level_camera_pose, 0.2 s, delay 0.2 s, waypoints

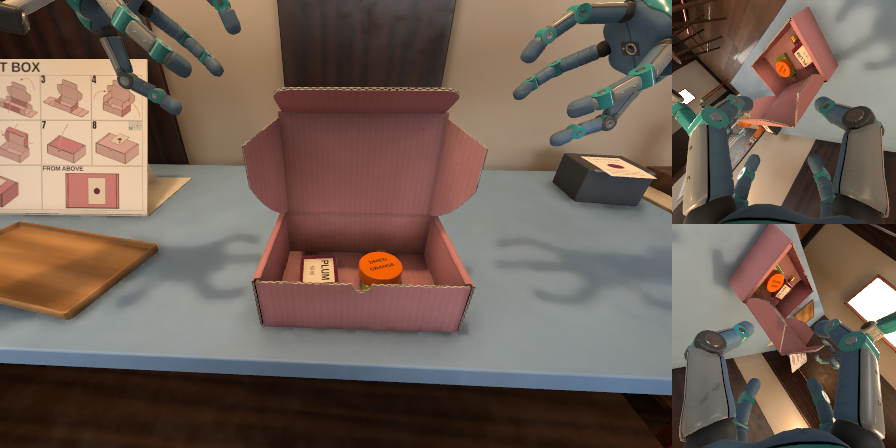R 225 45 330, -82 58 3, -58 -82 2, 86, tips 0 -50 123, 50 0 123, 0 49 123, -50 0 123. L -141 16 337, 71 70 0, -70 71 -11, 88, tips 0 51 123, 51 0 123, 0 -51 123, -51 0 123. Base. Head 2 31. Camera 1126, 0 52 85, 100 0 0
R556511333418558503442418502086t500500500i500500500m500500500r500500500 L465504334571570500430571489088t500500500i500500500m500500500r500500500 B500500500 E500500

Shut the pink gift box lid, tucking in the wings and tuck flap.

R556511333418558503443418503086i499500500r499500500 L459510337581558499442581502087t500499500i499500500r499500500 E501499
